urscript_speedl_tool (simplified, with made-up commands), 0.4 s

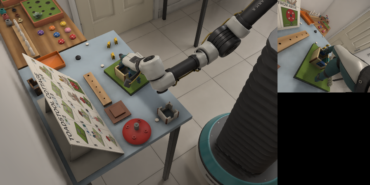R -52 818 720, -5 96 29, -65 -25 72, 96, tips 15 -8 124, 24 102 125, 6 102 125, -10 40 65, -22 40 58. Base. Camera 1684, -2 80 60, 100 2 0

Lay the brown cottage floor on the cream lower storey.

speedl(in_tool([-0.008, 0.015, -0.049, 0.39, 0.23, 0.02]), a=5)
rq_move(2)
set_thumb([0.000, 0.000, 0.000])
set_index([0.000, 0.000, 0.000])
set_middle([0.000, 0.000, 0.000])
set_ring([0.000, 0.000, 0.002])
set_little([0.001, -0.002, 0.003])
set_base([0.000, 0.000, 0.000])
